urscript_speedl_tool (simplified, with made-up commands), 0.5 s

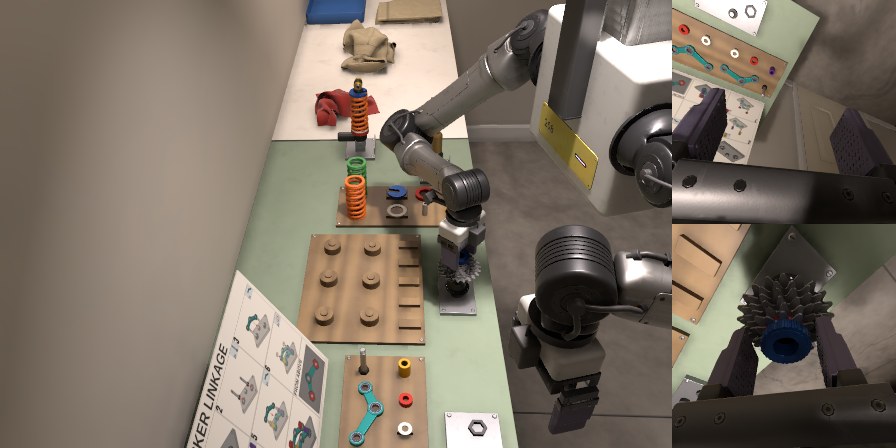R 208 916 973, 0 100 0, 71 0 71, 54. L 203 607 424, 0 100 0, 19 0 -98, 94. Base. Camera 1040, -4 64 77, 100 6 0

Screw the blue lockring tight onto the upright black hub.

right: speedl(in_tool([-0.001, 0.000, -0.069, 0.00, 0.00, 0.00]), a=5)
right: rq_move(109)
left: speedl(in_tool([0.000, 0.000, 0.000, 0.00, 0.00, 0.00]), a=5)
left: rq_move(0)
set_base([0.000, 0.000, 0.000])
